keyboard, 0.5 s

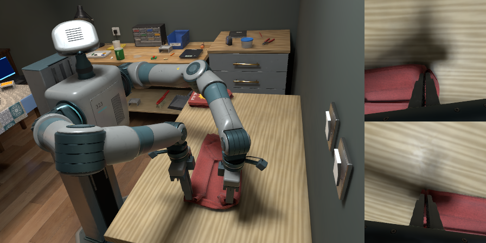R -52 733 725, 10 99 -4, 22 2 98, 7. L 88 735 697, -6 99 12, -22 11 -97, 4. Base. Camera 1572, -5 51 86, 99 10 0

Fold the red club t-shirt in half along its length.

R> d6 r43 w24 k3 j1 x1 L> d6 r44 w23 k4 j1 x3
